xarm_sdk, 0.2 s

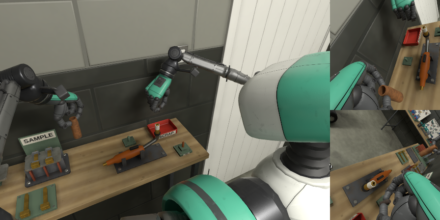R 559 41 179, 12 0 -99, -41 91 -5, 1, tips 18 34 107, 19 55 108, 6 45 65, -10 42 57, -21 41 52. L 528 351 242, 0 0 -100, -70 72 0, 8, tips 17 -31 108, 18 -63 109, 6 -45 63, -10 -43 56, -22 -42 51. Base. Camera -53 342 639, 73 -39 -56, -47 -88 1
right.set_servo_cartesian([559.0, 41.1, 178.5, -176.9, 6.2, -155.2])
right.set_gripper_position(7)
right.move_thumb(18.5, 34.0, 106.6)
right.move_index(19.0, 55.0, 107.9)
right.move_middle(6.2, 44.6, 64.5)
right.move_ring(-10.3, 42.4, 57.4)
right.move_little(-21.5, 41.4, 52.2)
left.set_servo_cartesian([527.6, 351.2, 242.1, -180.0, -0.2, -135.8])
left.set_gripper_position(72)
left.move_thumb(17.1, -31.1, 107.7)
left.move_index(17.6, -63.5, 109.5)
left.move_middle(6.4, -44.9, 62.7)
left.move_ring(-10.4, -43.0, 55.6)
left.move_little(-21.9, -41.5, 50.8)
base.move(0.0, 0.0, 0.0)

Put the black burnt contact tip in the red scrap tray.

right.set_servo_cartesian([599.2, 9.8, 165.3, -176.4, 13.5, -166.1])
right.set_gripper_position(0)
right.move_thumb(19.2, 37.0, 105.4)
right.move_index(19.3, 51.0, 105.0)
right.move_middle(6.2, 44.6, 65.1)
right.move_ring(-10.4, 42.5, 57.0)
right.move_little(-21.3, 41.4, 52.0)
left.set_servo_cartesian([527.5, 350.7, 242.7, -180.0, -0.1, -135.8])
left.set_gripper_position(0)
left.move_thumb(20.3, -57.9, 88.8)
left.move_index(23.8, -36.2, 89.2)
left.move_middle(6.4, -44.7, 62.6)
left.move_ring(-10.6, -43.3, 55.4)
left.move_little(-21.5, -41.5, 50.7)
base.move(0.1, -0.1, 0.0)
